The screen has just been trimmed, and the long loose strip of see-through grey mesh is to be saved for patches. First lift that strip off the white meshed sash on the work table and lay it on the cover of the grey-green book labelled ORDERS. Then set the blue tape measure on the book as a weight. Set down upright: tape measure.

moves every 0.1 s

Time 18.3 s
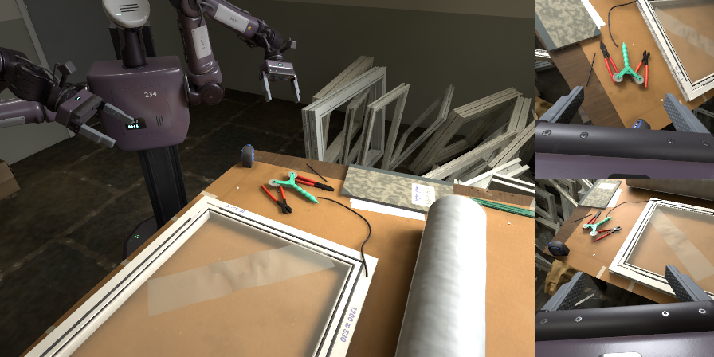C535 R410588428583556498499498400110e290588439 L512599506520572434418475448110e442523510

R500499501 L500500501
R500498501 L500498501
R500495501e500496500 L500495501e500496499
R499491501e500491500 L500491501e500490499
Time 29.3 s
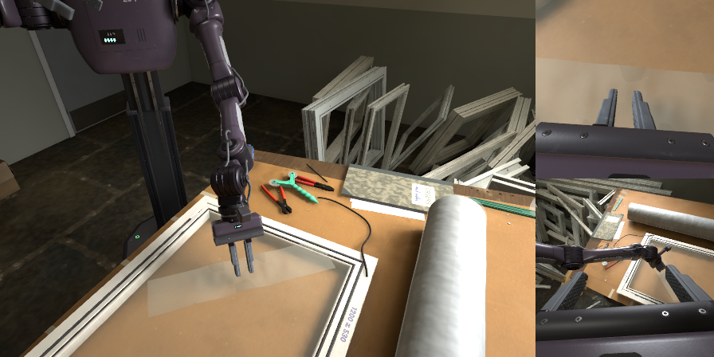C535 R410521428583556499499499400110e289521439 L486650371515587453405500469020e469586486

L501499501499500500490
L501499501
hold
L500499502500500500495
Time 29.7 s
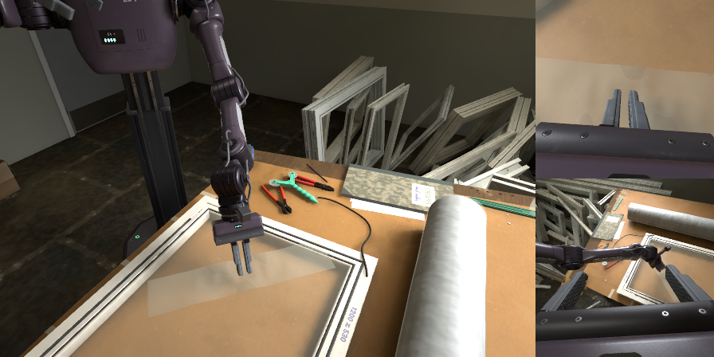C535 R410521428583556499499498400110e289521439 L486650371516586452405500469010e469586486

L499499502500500500495
L499499503
L499499503
hold
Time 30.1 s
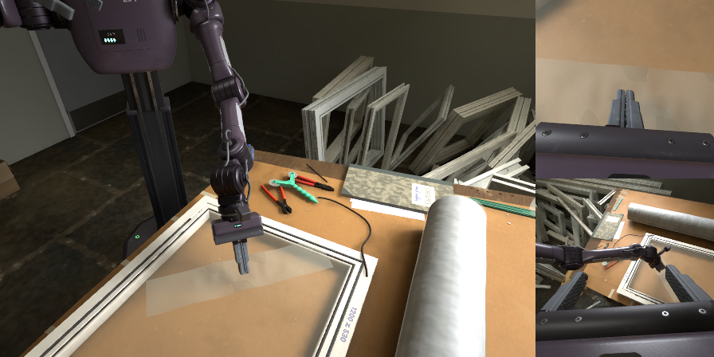C535 R410521428583556499499499400110e289521439 L486650371516586452405500469001e469586487

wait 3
L500499502
hold
L500499503
L500498502
hold
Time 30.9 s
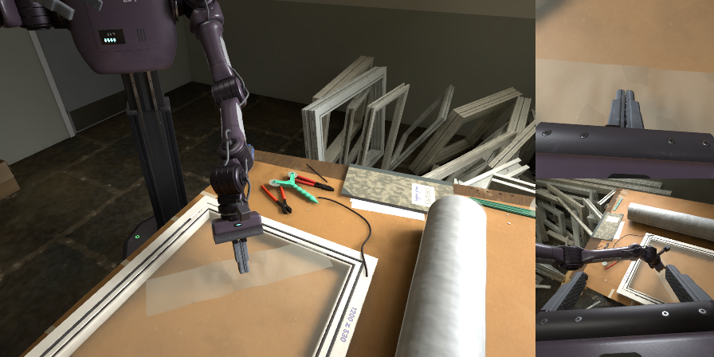C535 R410521428583556499499499400110e289521439 L485649372516586452405500469001e469587487

hold
hold
L500493501
L500488502500500500539
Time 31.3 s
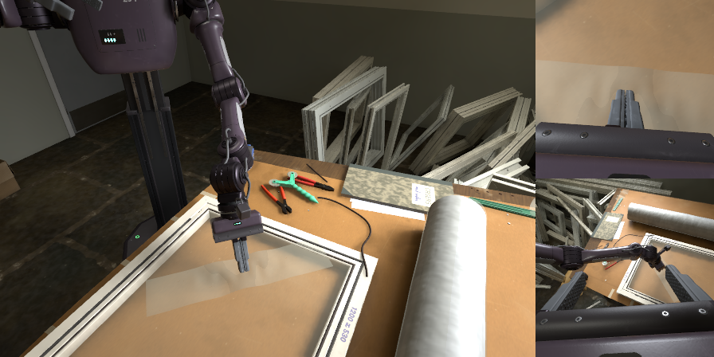C535 R410521428583556499499499400110e289521439 L486647372516586452405500469001e469587487

L501487502
L500488501
L497492499
L494497498
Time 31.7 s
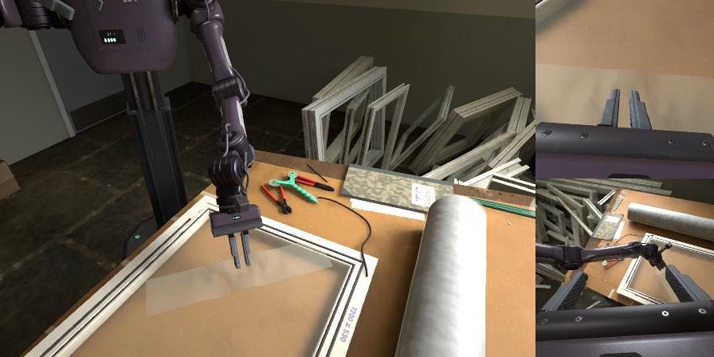C535 R410521428583556499499498400110e289521439 L485644371516586452405500469020e470587488

L496499499
L499499500
hold
hold
hold
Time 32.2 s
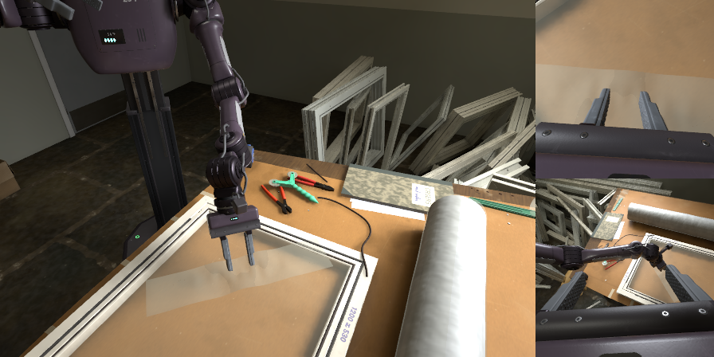C535 R410521428583556499499498400110e289521439 L484644371516586452405500469039e469586487

hold
L499503504
L498508506
L499510505
L500510501
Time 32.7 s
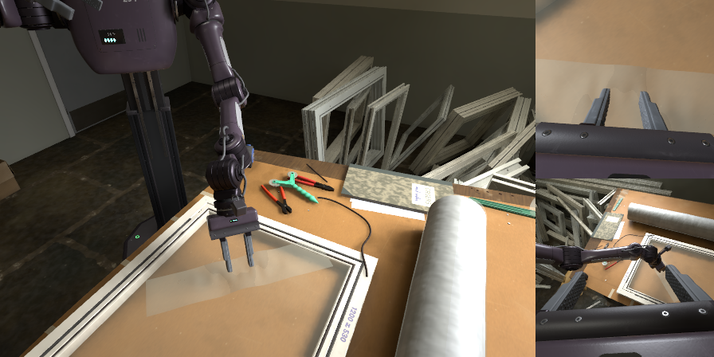C535 R410521428583556499499498400110e289521439 L483647372516586452405500469039e469587488

L501508498
L501506498
L501503499
hold
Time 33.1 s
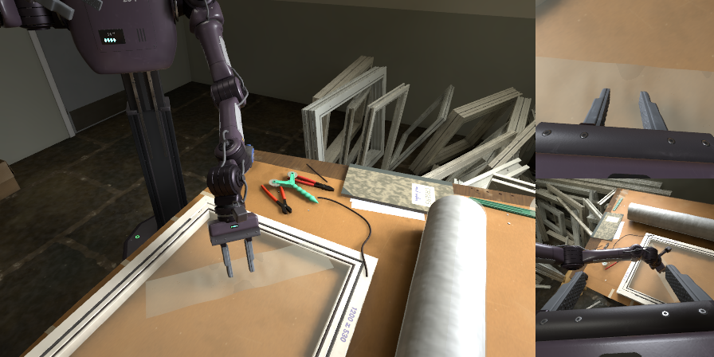C535 R410521428583556499499498400110e289521439 L484650371516586452405500469039e469586486

hold
L500501502501500500490
L500501502501500500490
L500501502500500501490
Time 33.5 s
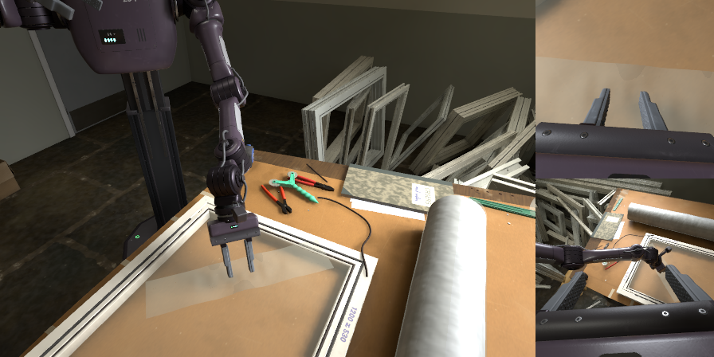C535 R410521428583556499499498400110e289521439 L484650371516587452405500469039e469586486

L500501502
L500501502500500500490
L500501502500500500490
L500501502500499500490
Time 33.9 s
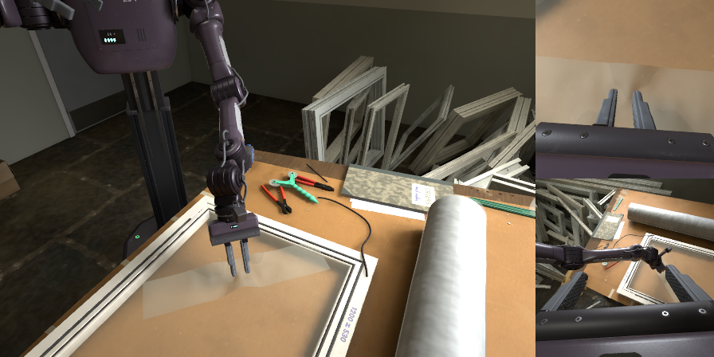C535 R410521428583556499499498400110e289521439 L484650371515586452405500469020e469586486

L501501502500499500490
L501501502501500500492
L501501502501500500495
hold
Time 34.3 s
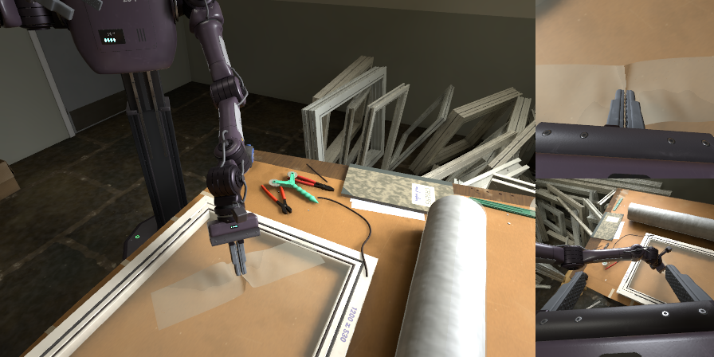C535 R410521428583556499499498400110e289521439 L484650371516587453405500469002e469586486

hold
hold
hold
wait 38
L500491502
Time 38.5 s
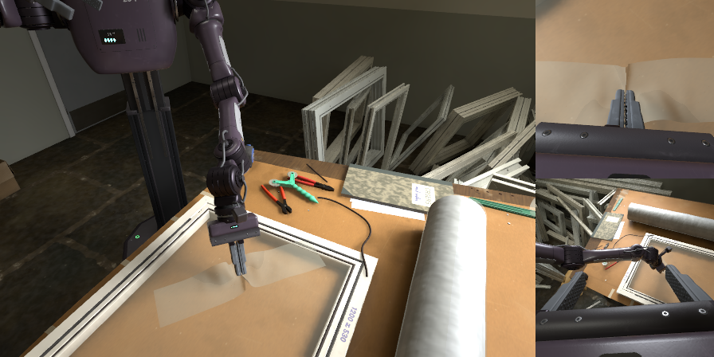C535 R410521428583556499499498400110e289521439 L484650371516587453405500468002e469586486

L500478502500501500500
L501465502500502499500e500501502
L500457504501503497500
L499451505501504496500
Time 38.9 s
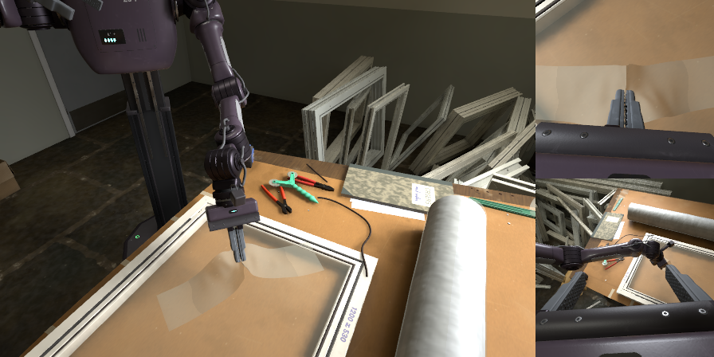C535 R410521428583556499499499400110e289521439 L484636371516587453404502471002e469587488

L500448505501504496500
L500447505501504496500
L501447505501504495500
L506449508502504495500
